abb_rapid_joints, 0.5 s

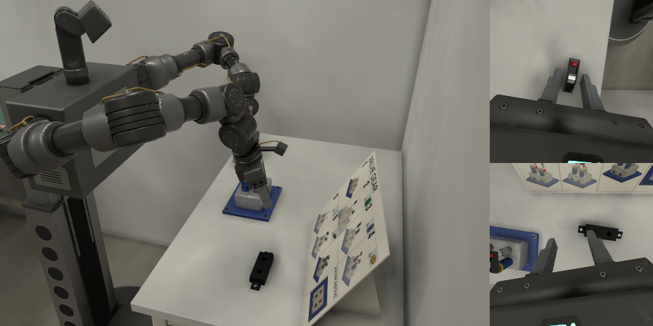R joints 115 11 -109 89 -66 8 -31, 617 -64 182, 32 12 -94, 36 -93 0, 50. L joints 108 64 -122 121 -63 9 -136, 405 365 21, -5 -24 -97, -98 18 0, 32. Torso joints 723. Base. Camera 848 -981 830, -26 83 -50, 95 30 0
T_ROB_R: MoveAbsJ [115.5,11.4,-108.7,89.5,-65.7,8.0,-30.9], vmax, fine, tool0;
T_ROB_R: g_MoveTo 50.4;
T_ROB_L: MoveAbsJ [107.9,63.9,-122.0,120.7,-62.8,8.8,-135.6], vmax, fine, tool0;
T_ROB_L: g_MoveTo 32.1;
Set_torso [723.0];
Set_base [0.0,0.0,0.0];

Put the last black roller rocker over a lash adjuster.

T_ROB_L: MoveAbsJ [108.2,63.9,-121.9,120.9,-63.1,9.1,-135.3], vmax, fine, tool0;
T_ROB_L: g_MoveTo 0.1;
